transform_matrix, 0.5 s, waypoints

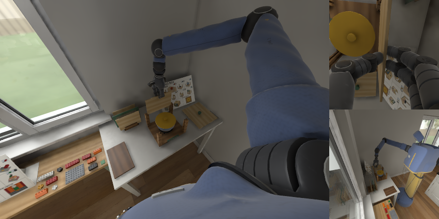R 773 -264 337, 12 1 -99, 98 14 12, 1, tips 0 -12 176, 15 12 177, -15 11 178. Base. Head -23 47. Camera 131 -39 913, 62 -27 -74, -40 -92 0
matrix: -0.139 0.983 0.117 0.773 0.990 0.139 0.007 -0.264 -0.009 0.117 -0.993 0.337; gripper: 0.001; thumb: 0.000 -0.012 0.176; index: 0.015 0.012 0.177; middle: -0.015 0.011 0.178
base: 0.000 0.000 0.000
head: -0.406 0.822

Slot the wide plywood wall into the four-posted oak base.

matrix: -0.139 0.983 0.117 0.773 0.990 0.139 0.007 -0.264 -0.009 0.117 -0.993 0.236; gripper: 0.000; thumb: 0.000 0.001 0.171; index: 0.015 0.002 0.174; middle: -0.015 0.001 0.174
head: -0.403 0.820
